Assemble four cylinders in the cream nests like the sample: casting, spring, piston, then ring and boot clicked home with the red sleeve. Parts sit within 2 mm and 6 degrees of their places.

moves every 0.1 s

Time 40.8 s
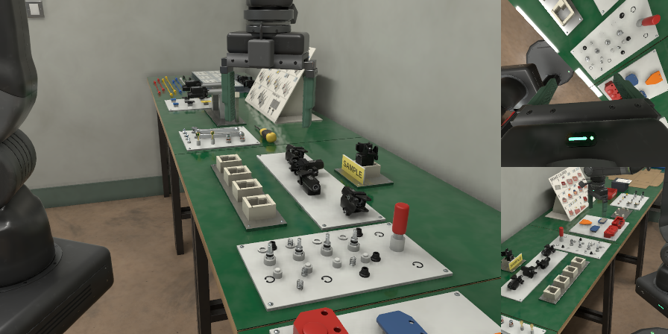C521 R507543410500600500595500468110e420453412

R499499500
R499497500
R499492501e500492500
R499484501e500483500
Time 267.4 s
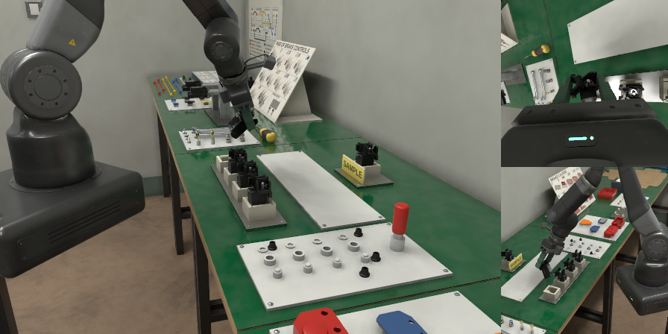C521 R501570515525586545516542411047e445436474

R496498500500503495500
R494498500500505490500
R493498500499506487500
R493499500498506487500
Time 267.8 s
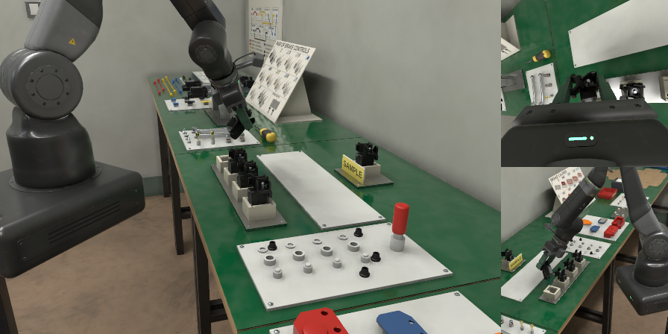C521 R499570516539582542516539409047e442435476

R492500500497505488500
R492501500496504488500
R493502500495504488500
R493503500494505488500
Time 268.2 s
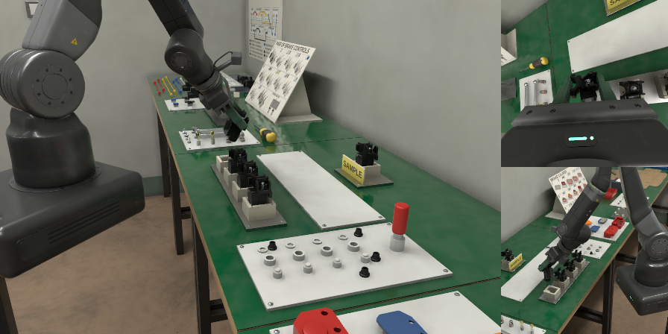C521 R496570516556575534516531406047e438436481

R493504499493504489500
R493505500492504489500
R493506500491504488500
R493507500491503487500
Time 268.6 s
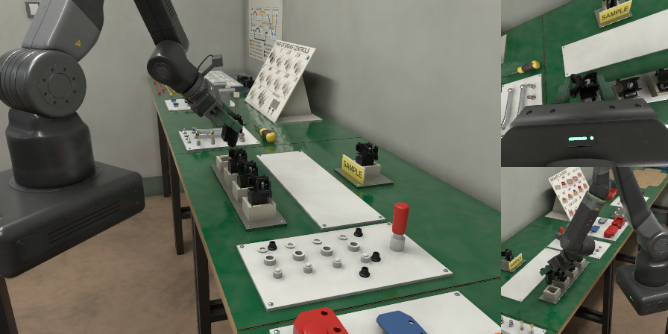C521 R494573516571568521514516402047e437440492

R493508500490503487500
R493507500490504488500
R495504500493503493500
hold
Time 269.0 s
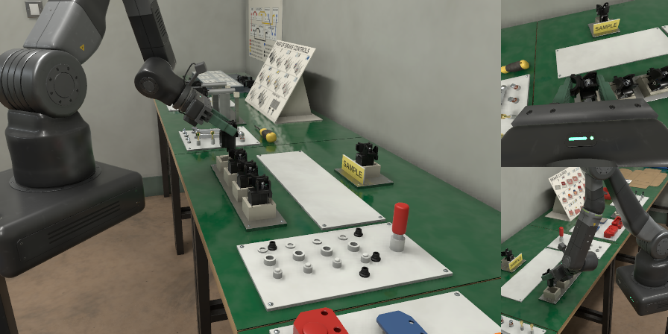C521 R491576517581557509510500401047e436448506

hold
hold
hold
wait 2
R500499499
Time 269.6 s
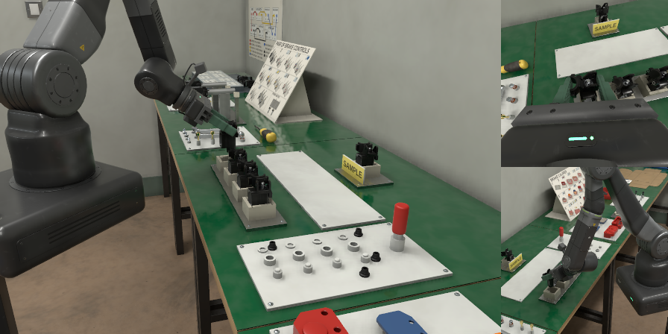C521 R491576516581558508510500401047e436448506

R500499498
hold
hold
hold
R499506499501500499500
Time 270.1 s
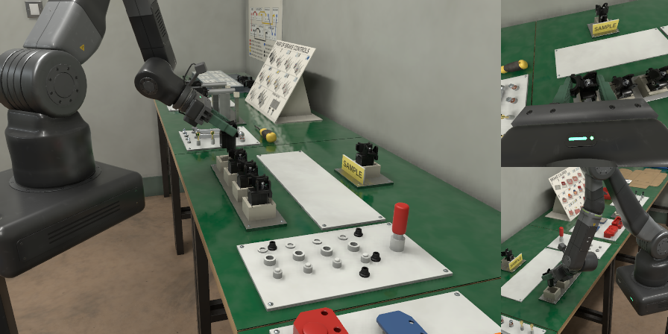C521 R491576516581558508510500401047e436448506

R499512498501500498500
R500515499
R499515499
R499514499
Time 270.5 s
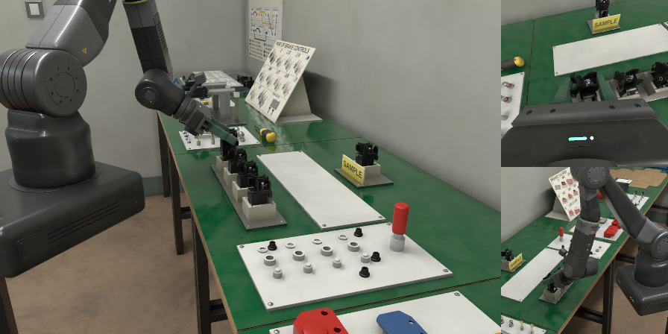C521 R491582516582556509511500401047e438455514

R499513499
R500511499
R500509499
R499505499
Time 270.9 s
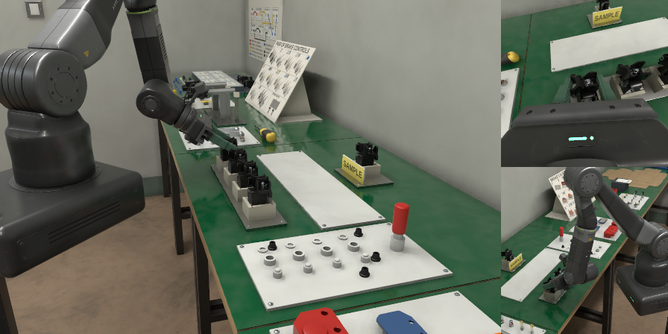C521 R491588516582556509510501401047e440461519

hold
hold
R499500499
R500500499500500501517
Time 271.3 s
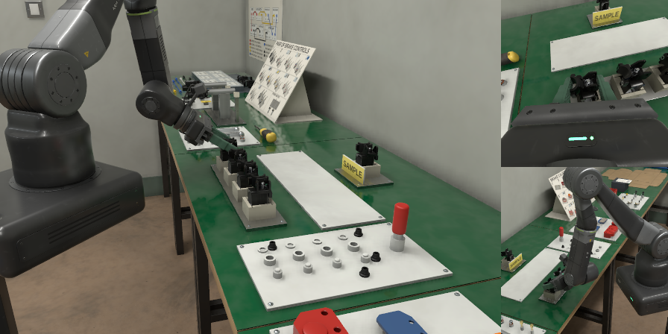C521 R491588516583556509510500401047e440461519

hold
hold
R499499499
hold
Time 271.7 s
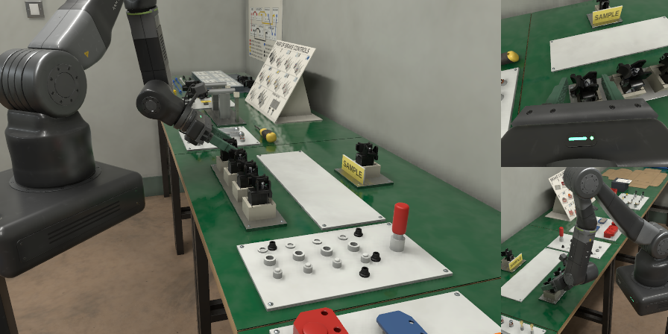C521 R491588516582556509510501401064e440461519

hold
R500498499
R498491499
R497482498
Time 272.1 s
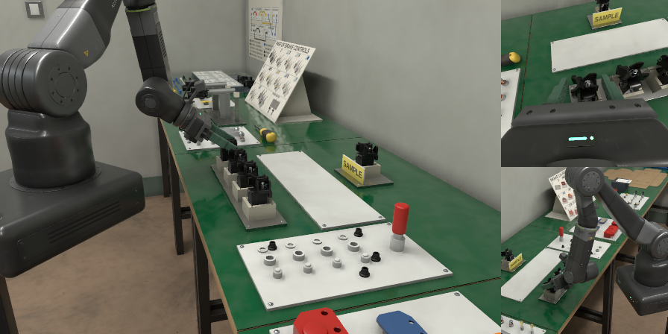C521 R491585516582556509510500401064e439459518

R496474498
R497472498500499501500
R500476493502494505500
R505481486505490510500
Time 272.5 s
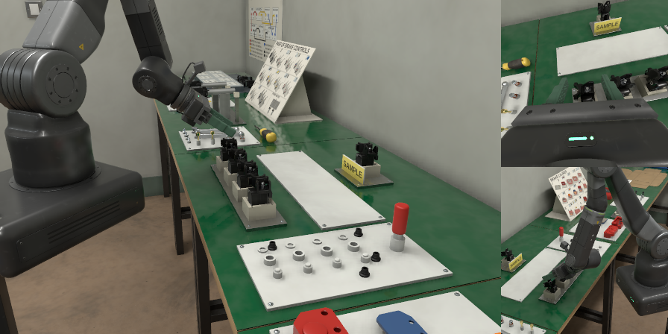C521 R490574514578560515516503401064e435447504

R509487471504491513500
R511492458502495514460
R511497451500497514460
R511500449499498513460
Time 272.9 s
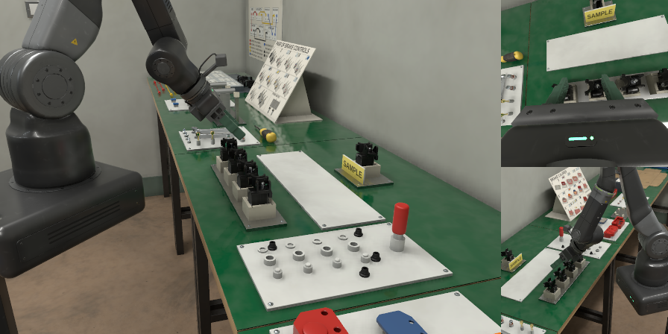C521 R495572495562575523523511403054e439436481

R512501449499500513500
R512502450498501513477
R510502456497500511500
R508502461497500510500
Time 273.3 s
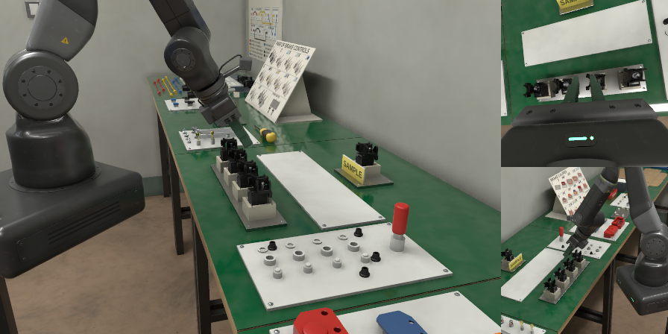C521 R500572475547585521521512403020e442433465

R509502461496500510500
R511503455494499511500
R512503450493499512500
R512503448492499513500
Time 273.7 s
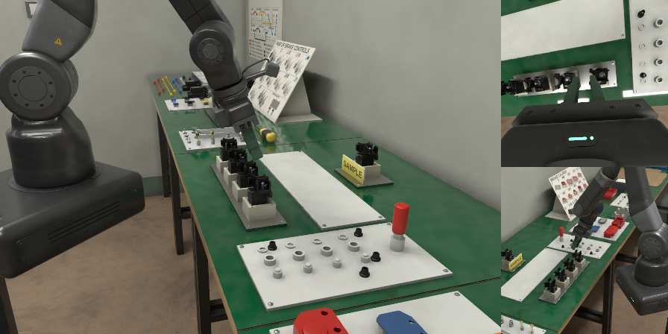C521 R505573455531594514521508403020e446433456

R511503449492500512500
R511505450493503509500
R511509452495506507500
R508519455496507509500
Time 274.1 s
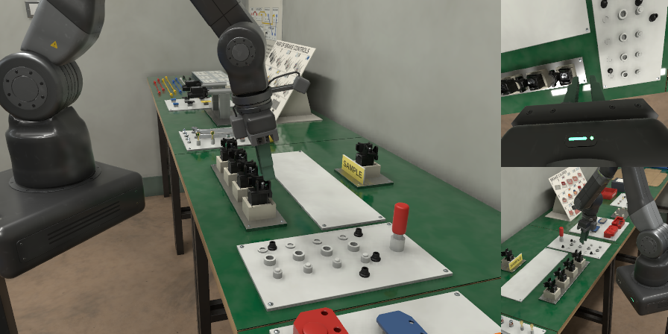C521 R509576433517598505515503401020e455437447

R505528459496505511500
R503534465496503512500
R501533472497501511500
R499525481498500506500
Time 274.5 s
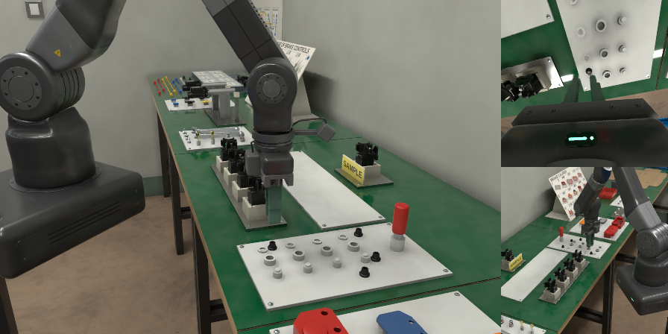C521 R510590418500600501511501401020e472448439

R499515489
R499506496
hold
hold
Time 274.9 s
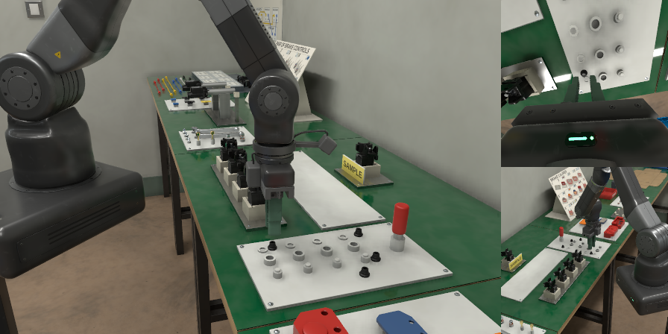C521 R510593416500600500511500401020e475451437

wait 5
R499499501
hold
R499500501
hold
hold
R499505500
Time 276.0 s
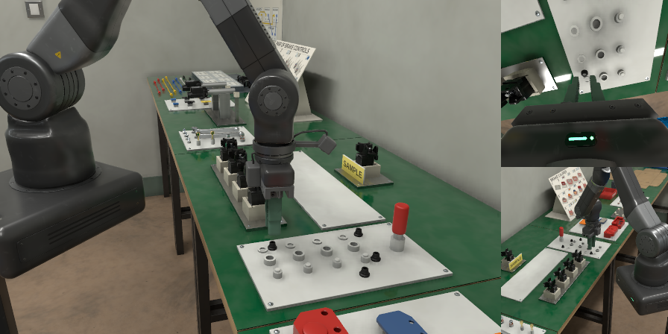C521 R510593416500600500511500401020e475451437

R499513500
R500516501
R499514501
R499508500
